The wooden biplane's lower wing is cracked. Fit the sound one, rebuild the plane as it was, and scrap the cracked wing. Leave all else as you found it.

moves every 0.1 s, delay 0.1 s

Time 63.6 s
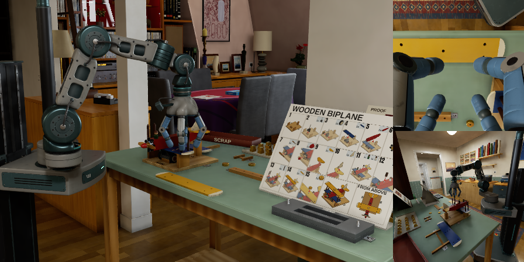C510 R489578623502600500504500600060t500461658i540500658m500540658r460500658e423496596

R484472549t500512500i487500500m500487500r513500500
R483477551t500503499i496500499m500496499r504500499
R483481552t500506498i491500497m500491497r509500497
R483484552t500502499i497500499m500497499r503500499
R483488551t500506499i493500498m500493498r507500498
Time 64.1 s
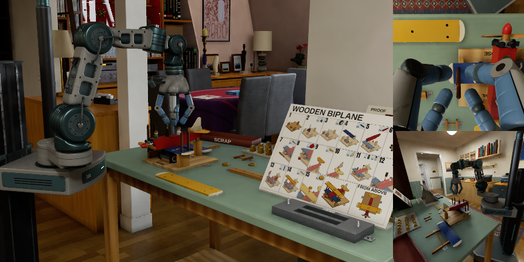C510 R480563648501600500504500600032t500475657i525500657m500526657r474500657e423494604

R484494549t500506498i491500497m500491497r509500497
R487509539t500500501i500500501m500500501r500500501e508507520
R492530524t500499500i500500501m500500501r500500501
R496540511t500496502i505500503m500505503r495500503
R499539503t500498501m500503502
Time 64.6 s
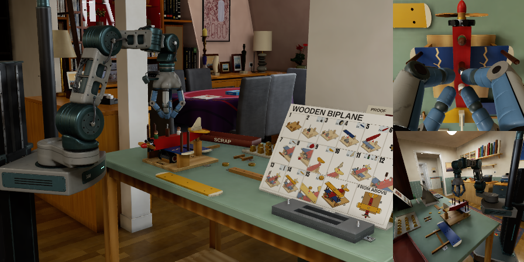C510 R473566670501600499504501600021t500480656i519500656m500519656r481500656e427497614

R500528500t500499501i502500501m500502501r498500501
R500515498
R500505499
hold
hold
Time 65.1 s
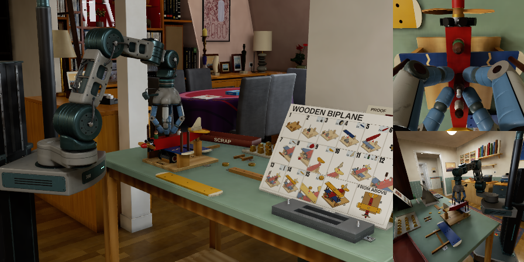C510 R473578670500600500504500600025t500478657i522500657m500522657r478500657e428498615

R500500500t500505500i495500500m500495500r505500500
hold
Rt500505500i495500500m500495500r505500500
Rt500505500i495500500m500495500r505500500
Rt500505500i495500500m500495500r505500500
Rt500501500i499500500m500499500r501500500
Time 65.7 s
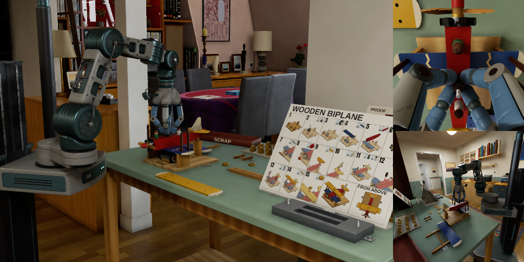C510 R472578670500600500504500600014t500484658i517500658m500517658r483500658e428498615

Rt500503498i495500497m500494497r506500497
Rt500506496i490500494m500489494r511500494
Rt500508495i487500492m500486492r514500492
Ri488500493r513500493
Ri488500494
